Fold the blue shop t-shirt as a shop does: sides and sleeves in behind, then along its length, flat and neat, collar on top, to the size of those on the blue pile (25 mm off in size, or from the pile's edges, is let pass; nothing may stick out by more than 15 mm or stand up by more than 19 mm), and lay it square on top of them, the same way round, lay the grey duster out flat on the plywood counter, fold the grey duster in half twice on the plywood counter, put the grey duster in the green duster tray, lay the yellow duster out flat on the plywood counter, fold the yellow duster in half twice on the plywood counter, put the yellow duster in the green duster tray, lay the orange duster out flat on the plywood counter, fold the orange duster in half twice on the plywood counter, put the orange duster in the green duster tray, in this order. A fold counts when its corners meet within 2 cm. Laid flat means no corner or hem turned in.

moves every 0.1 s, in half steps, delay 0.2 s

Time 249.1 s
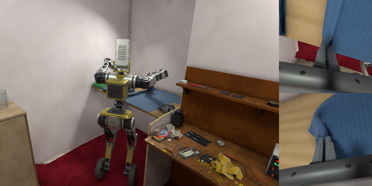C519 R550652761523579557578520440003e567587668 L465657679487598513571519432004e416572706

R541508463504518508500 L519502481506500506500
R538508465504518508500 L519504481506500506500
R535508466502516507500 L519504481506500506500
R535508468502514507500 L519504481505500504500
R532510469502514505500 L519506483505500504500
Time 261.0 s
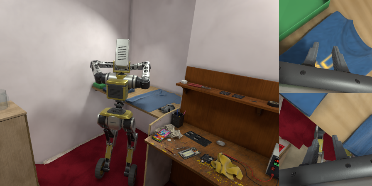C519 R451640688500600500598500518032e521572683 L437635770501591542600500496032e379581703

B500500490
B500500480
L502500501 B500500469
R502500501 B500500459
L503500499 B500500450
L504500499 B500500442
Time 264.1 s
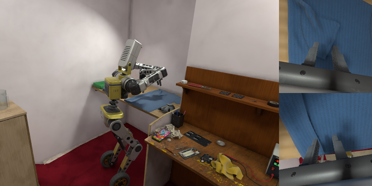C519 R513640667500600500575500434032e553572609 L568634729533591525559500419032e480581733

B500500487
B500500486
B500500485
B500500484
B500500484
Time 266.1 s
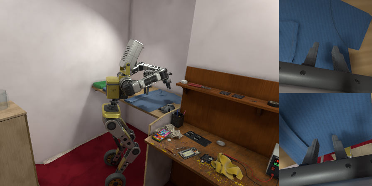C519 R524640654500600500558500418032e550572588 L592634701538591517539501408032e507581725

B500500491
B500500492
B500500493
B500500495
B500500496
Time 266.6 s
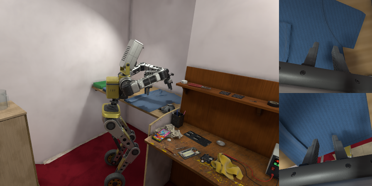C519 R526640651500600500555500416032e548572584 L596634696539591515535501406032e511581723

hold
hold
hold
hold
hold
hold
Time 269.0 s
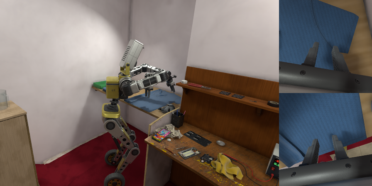C519 R528645642500600500558500419032e551574575 L606640691544588515532500405032e518584717

R510526455500494500500 L547530483501504490500
R509526457500494500500 L547530483501502490500
R509524457498492499500 L545530482503502491500
R510524455498492499500 L545530480503504491500e526518463
R510526455500492500500e504510459 L545530482503504492500
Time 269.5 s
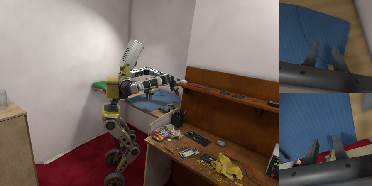C519 R530651631500600500563500423032e553577566 L617648686551584516529500404032e524590711

R509526457499492502500e502508458 L547528483503504492500
R511526457499492502500e500506458 L547530483503504491500
R512524455500492500500e498508457 L545530482501504490500
R509522457501492498500e499510455 L547528483501504490500
R508524458500494500500 L544526484503502491500
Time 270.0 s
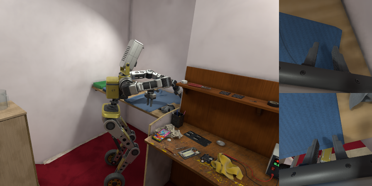C519 R533658619500600500569500428032e554579555 L629656681558580516526500403032e531597699

R505516474 L527518488502502494500
hold
R500500500498498499500
hold
R500500500500500500500
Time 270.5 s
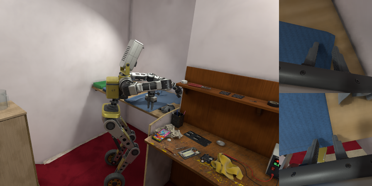C519 R534662612500600500572500430032e554582547 L637661678562577515524500403032e535604689

hold
R500506500 L506508502
R498514499 L510516501
R498518499 L511520500
R498514499 L508514501
R500512500 L504512499
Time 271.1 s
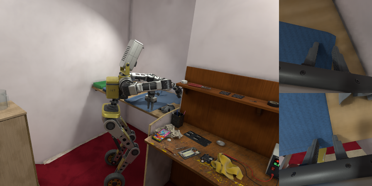C519 R534664611500600500572500431032e554583547 L638663678562577515524500403032e535605687

R500510500 L502510501
R500510500 L500510500
R500508500 L500508500
hold
hold
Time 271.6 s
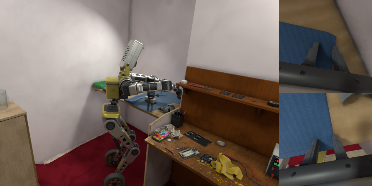C519 R533667611500600500572500431032e554585548 L639665678563576515524500403032e535608684

hold
R500502500500500500492 L500508500500500500492
R497502503 L499508504
R494502504500500500492 L497508508499500502490
R494502506 L496508511
R494502506500500500493 L496508511501500503494
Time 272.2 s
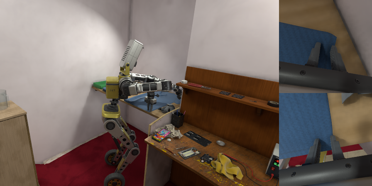C519 R533667612500600500572500430016e555585548 L639665679563576515524500403014e535608684

R494502506 L496508511
R494502506498500499495 L496508511499498502495
R494502504 L497508509
R497502503 L497508508
L496508505502500501500
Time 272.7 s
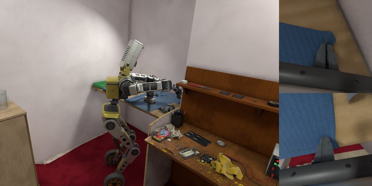C519 R531667613501600500572499430000e555585551 L638665681563576515524499403003e535608687

hold
hold
L499508502
hold
hold
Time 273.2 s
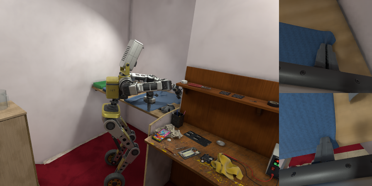C519 R531667613501600500572499430000e555585551 L638665681563576516524500403003e535608688

R500492500
R500482500
R502482501
R502488501501500503521
R503494499
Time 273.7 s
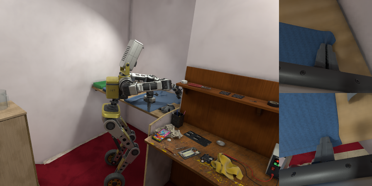C519 R531665613501600500572499430000e555584551 L638665681563576516524500403003e535608687

R504498499500500500539
R506500500
hold
hold
R502500501
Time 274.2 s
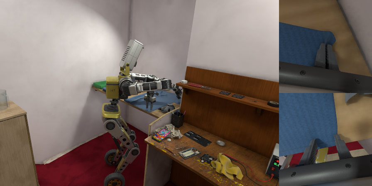C519 R532664613500600500572500430042e554583550 L638665681563576516524500403003e535608687

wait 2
R500510500
R500518500
R500518500
R502514501
R502510501
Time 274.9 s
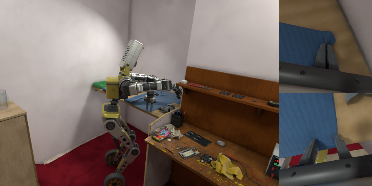C519 R532666613500600500572500430042e555584550 L638665681563576516524500403003e535608687

R500506500
R500504500
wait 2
R500506500
R500506500500500500493
R499506502
R496506505500500500490
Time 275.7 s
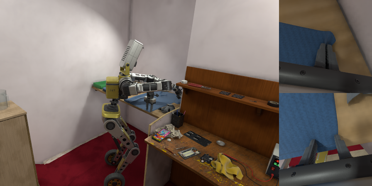C519 R532667613500600500572500430042e555586550 L638665681563576516524500403003e535608687

R494506506
R494506506498500499490
R494506506
R494506504499500502494
R492506506
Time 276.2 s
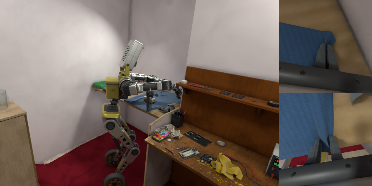C519 R531667615501600500572499430020e555586552 L638665681563576516524500403003e535608687

R492506506500500500495
R492506506
R494506504500500500497
R495506502
hold
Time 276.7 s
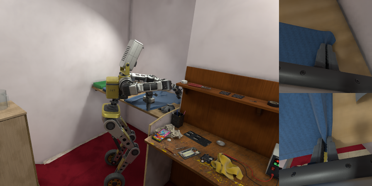C519 R529667616501600500572500430004e555586554 L638665681563576516524500403003e535608687

R497506501499498502500
hold
hold
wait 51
R497500501 L495488507499498502500
R497492501498500499500 L492468510497494503500
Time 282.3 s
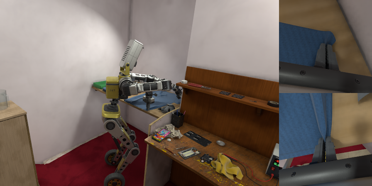C519 R529667616500600500572500431004e556586555 L638665681563576516524500403003e535608687

R497486503497500497500 L491454514497492501500
R495484502497500497500 L487456512497492501500
R497484503 L486464516497492501500
R497486503499500497500e496482511 L483470517496492501500e490470528
R496488505497500497500 L480474520496490501500
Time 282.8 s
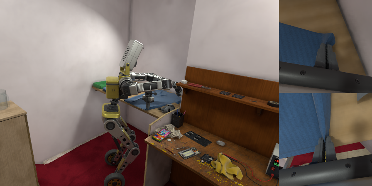C519 R528665617502600498572497431004e555584557 L636657684561577518529499404003e534602692

R494488504 L476478525494488498500
R494488504497500497500 L472482530494486498500
R494490504497500497500 L466482535494486500500
R494490506495500496500 L463482538494486500500
R493490508495500496500 L463484540494486498500
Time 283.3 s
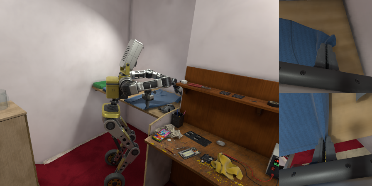C519 R527661618504600496572494431004e555580560 L630650690560578520539494408003e530595702

R490490509498500495500 L460488541494486498500
R490490509498500495500 L457490544494486500500e468484544
R490492509495500496500 L455494543494486500500e466484541
R490494511495500496500 L456496542494486500500e465486539
R488494511497500497500 L456500542494486498500
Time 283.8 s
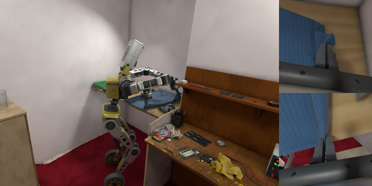C519 R525658620508599493572489431004e554577566 L620646701558578524550489414003e522591715

R488496511497500497500 L457502542492484497500
R487500512495500496500 L455506543492484497500
R486500514495500496500 L452506545492484497500
R485500514498500495500 L452506545492484497500
R483502513498500495500 L452508545492484497500
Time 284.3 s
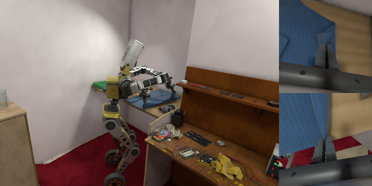C519 R522657623512599488571484432004e552576574 L608646713556579526561482423003e511589726

R482502515495500496500 L452510545494484498500
R481502517495500496500 L452512545494486498500e455500526
R483502517497500497500 L453512543492486497500
R481502517497500497500 L455510543492484497500
R481502517497500497500 L457512542492484497500
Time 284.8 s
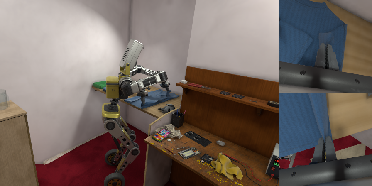C519 R518657627516598485570478433004e549576583 L595649725554579529571476434003e499591735

R484504516497500497500 L459516538493486495500
R484506516497500497500 L458518536495488496500
R484510516497500497500 L458520536495488496500
R484510516497500497500 L459524537495486496500
R484510516497500497500 L463522533495486496500
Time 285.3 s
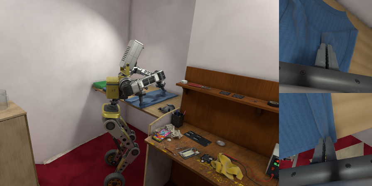C519 R513658632519596482570474433004e546576592 L583652737553579531578469445003e486594741

R490506509499500497500 L478512520497492497500
L492504506
hold
R500500500
hold
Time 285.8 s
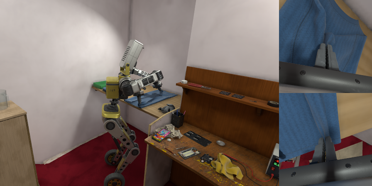C519 R510660635521596480569471434004e543578598 L575657743553578533581465453003e479596743

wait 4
R497504503 L496504505500498500500
R494506506501500503500 L490510511499494502500
R493508508 L486512514499494504500
R494506506502500501500 L487510512499494504500
R494506506504500501500 L487510512499494502500
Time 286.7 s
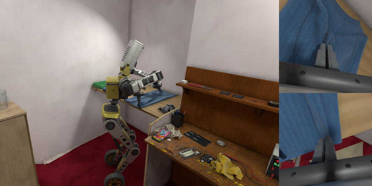C519 R509661635520596480569472434004e543578599 L574658744551579534582466455003e478597743

R494506506503500503500 L487510512499494502500
L491506507499496502500
R497502501
hold
hold
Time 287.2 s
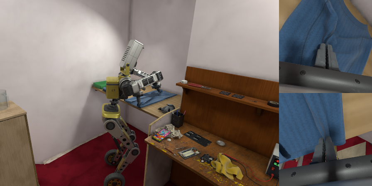C519 R508663637519597482570474433004e543580600 L571660747548580536585467459003e477597743

hold
R500500500503500503506 L500500500502496507510
R497500501506500506516 L499502502502492513517e525486494
R497500503507500509500 L499502502501490515500
R496500505507500509500 L496500505500490517500
R495502509509500510500 L492504506502492520500
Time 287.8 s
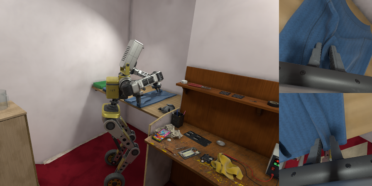C519 R507663637516597484570478432020e544580598 L571660747543582538588472461020e480596743

R493502513511500510500 L489504507503494520500
R491502514511500512500 L485504507503494520500
R491502518511500512503 L481504510502494518503
R488502521508500507500 L480502514502496513500
R485502524505500504500 L478502515501500509500
